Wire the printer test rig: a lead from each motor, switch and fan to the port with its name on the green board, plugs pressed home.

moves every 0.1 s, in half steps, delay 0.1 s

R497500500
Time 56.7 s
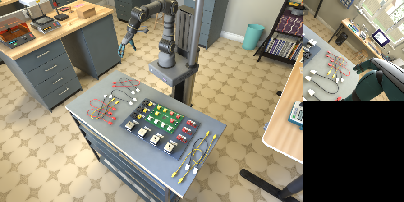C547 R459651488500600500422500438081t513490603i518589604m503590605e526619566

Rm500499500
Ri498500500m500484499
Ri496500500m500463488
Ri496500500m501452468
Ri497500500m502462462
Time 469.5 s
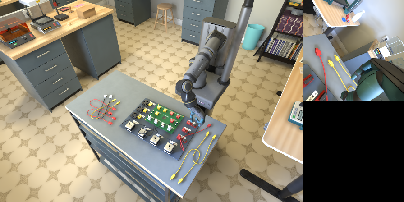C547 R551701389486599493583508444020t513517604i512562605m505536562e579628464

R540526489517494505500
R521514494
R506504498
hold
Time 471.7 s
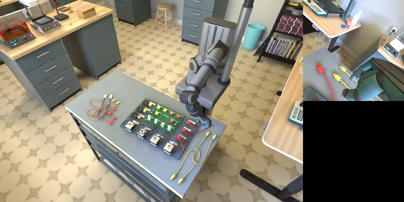C547 R558705390505598521578510438015t513520605i513559605m505536562e578636454

R502504509526518469500
R502504509526516469500
R502504509525516470500
R502504509525516470500
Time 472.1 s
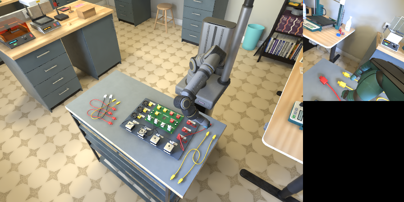C547 R559705392525590535573506432016t513519605i513560606m506536562e574640449

R503504510523516468500
R502504512524516466500
R502510512524516466500
R503518510522516467500
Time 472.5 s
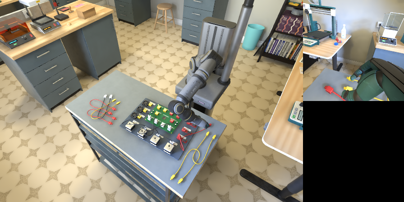C547 R561706394544579543567503426016t513519605i513560606m506536562e571643446

R504532512518514471500
R508544514514510476500
R510544512508506484500
R509538511
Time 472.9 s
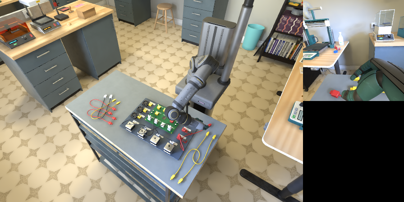C547 R563711396560565547562501421016t513519605i513560606m506536562e566647443

R506522508
hold
R501500502500500500500
hold
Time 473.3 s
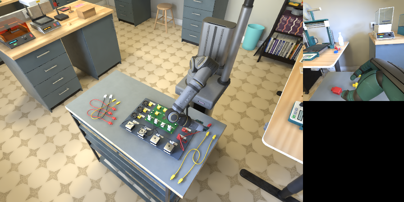C547 R564715397561564547561500421016t513519605i513560606m506536562e566649442

hold
R504504505502500499500
R510508510
R524518517503498498500e519502498
R533524522503498498500
R533530522503498498500
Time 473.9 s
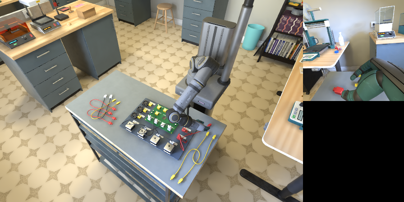C547 R566716398562563548561500421016t513519605i513560606m506536562e567649442

R525528518
R516528513
R509524508
R504520505
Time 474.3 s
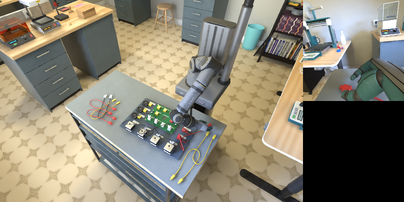C547 R571722402562561549562500421016t513519605i513560606m506536562e570650441

R501514502
hold
R498502501
hold
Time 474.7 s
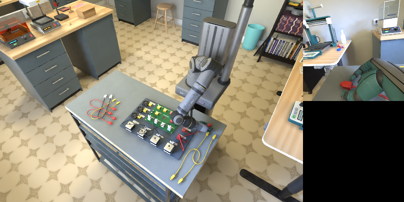C547 R572725402562561549562500421016t513519604i513560605m505536562e570651440

R498502501502500499500i500501500
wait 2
Rt499503500i499497500
Rt499505500i499495500
hold
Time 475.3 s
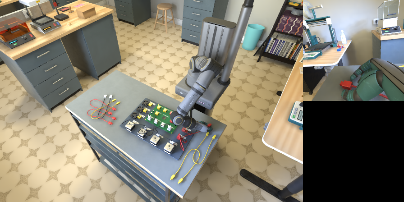C547 R572725402562561550562501421016t513519604i513560605m505536562e570651440

Rt500505500i500494500
Rt500504500i500493500
Rt499504500i500492499
Rt499504500i500492499
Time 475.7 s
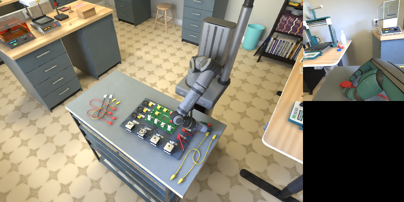C547 R572725402562560549562500421009t513525605i513556606m506536562e570651440

Rt500504500i501491499
Ri500497500
Rt500505498i501494498
Rt500510496i501490496m500500498
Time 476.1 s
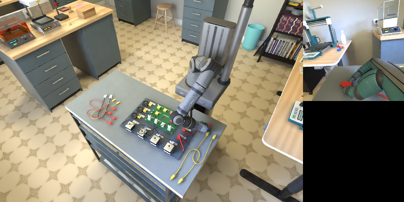C547 R572725402562560550562500421004t514527605i513551606m505536562e570651440

Rt500514495i502486494m500500497
R498500501
R498492501m500500497
R496482501m500500497
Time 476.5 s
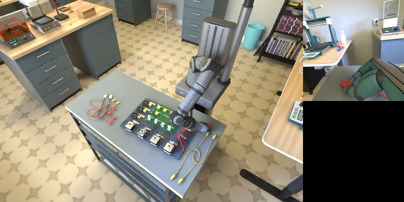C547 R572725402562560550562501422002t513528604i513550605m506536560e570651440

R490464497t501511496i502489496
R481452495t501507498i501493498m500500497
R477446493t501506499i501495499
R478452492m500500498
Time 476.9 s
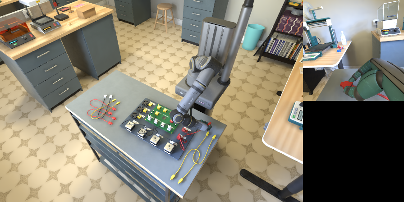C547 R571720402562561550562501421003t513527604i513550605m506536557e570649442

R485470494i501494498m500501498
Rm500501499
hold
hold
